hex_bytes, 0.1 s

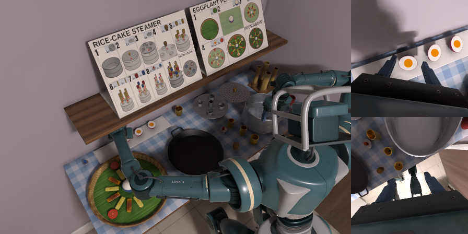R 454 903 829, 0 100 0, 95 0 32, 76. L -256 1039 815, -4 87 50, 100 0 8, 66. Base. Camera 1090, 0 74 67, 100 0 0

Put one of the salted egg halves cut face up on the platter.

8008008008008008004F380080080080080080065E800800800
